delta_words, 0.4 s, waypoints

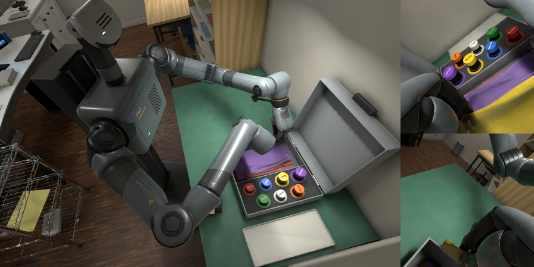R 69 726 458, -2 100 7, -28 -8 96, 0, tips 17 45 121, 24 57 124, 6 55 123, -14 43 56. L 229 725 497, -2 100 8, -28 -8 96, 0, tips 17 -45 120, 25 -58 124, 6 -54 122, -14 -42 57. Base. Camera 1599, -11 80 59, 99 13 0

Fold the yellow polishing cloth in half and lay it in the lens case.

R right 7 down 18 near 32 tipaway 0t504523488i499485494m500487493r500500500 L right 7 down 19 near 32 tipaway 0t503477488i499516493m500511494r500500500 B500500500
